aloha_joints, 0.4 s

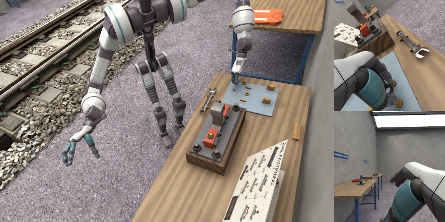R joints 3 35 22 115 -19 -47 90, 613 -670 274, 77 -22 -60, 21 -79 57, 119, tips 21 -14 152, 30 130 154, 6 130 155. L joints 22 94 -52 117 113 -15 -58, 406 439 71, 3 0 -100, -62 79 -2, 24, tips 21 -35 153, 30 -78 154, 5 -82 154. Torso joints 521. Base. Camera 1362 -418 1112, -67 20 -71, 44 88 -17
[0.386, 1.640, -0.901, 2.047, 1.964, -0.257, -1.020, 0.21, 0.021, -0.035, 0.153, 0.030, -0.078, 0.154, 0.005, -0.082, 0.154, 0.047, 0.619, 0.391, 2.005, -0.329, -0.814, 1.567, 1.00, 0.021, -0.014, 0.152, 0.030, 0.130, 0.154, 0.006, 0.130, 0.155, 0.521, 0.000, 0.000, 0.000]

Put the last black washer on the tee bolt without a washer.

[0.353, 1.636, -0.839, 2.131, 1.308, -0.179, -0.292, 0.08, 0.022, -0.043, 0.151, 0.030, -0.074, 0.153, 0.006, -0.080, 0.154, 0.047, 0.619, 0.392, 2.005, -0.328, -0.814, 1.567, 1.00, 0.021, -0.014, 0.152, 0.030, 0.130, 0.154, 0.006, 0.130, 0.155, 0.521, 0.000, 0.000, 0.000]
